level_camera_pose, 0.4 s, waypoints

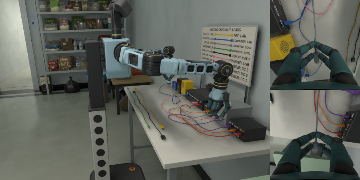R 372 406 917, -2 100 5, 94 0 35, 0, tips 19 -2 130, 19 8 130, -19 14 129, -19 -12 129. L 256 402 1631, 0 100 -4, -100 0 -2, 0, tips 18 3 131, 19 -6 132, -19 -9 130, -19 17 130. Base. Camera 560, -1 29 96, 100 3 0
R593601479498600505594500535000t500500500i500500500m500500500r500500500 L564601658500600496400500498000t500500500i500500500m500500500r500500500 B500500500

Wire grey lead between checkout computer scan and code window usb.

R593600482498600504594501535000t500528478i500459465m500460470r500539470 L564601660500600495400500498000t500469476i500545459m500540466r500458470 B517566500
